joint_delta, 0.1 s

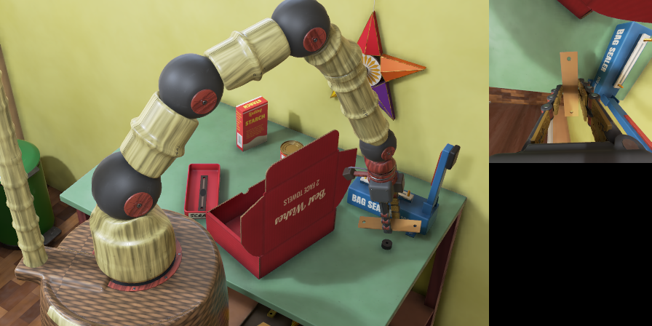R joints 48 39 25 90 0 12 45, 464 -488 131, 17 -19 -97, 98 -4 18, 34. Torso joints 456. Base. Camera -898 -463 1425, 74 19 -64, 24 -97 -1

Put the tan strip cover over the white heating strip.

R483519472451511548555490 B500500500
